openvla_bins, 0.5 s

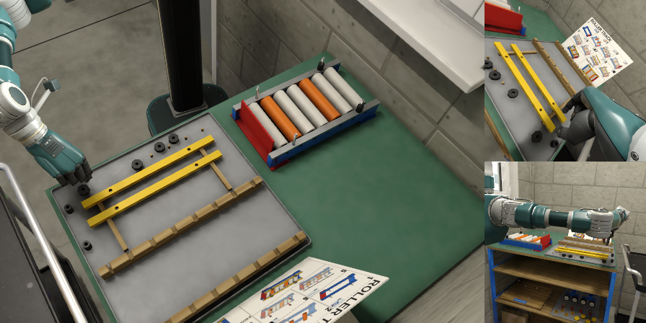R -376 28 984, -4 51 86, 86 46 -23, 15, tips 15 26 124, 15 68 126, 7 43 74, -10 40 66, -22 39 59. Base. Camera 1013, 5 -51 -86

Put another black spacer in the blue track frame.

91 174 157 128 131 131 40 128 128 128 128 128 128 128 128 128 128 128 128 128 128 128 128 128 128
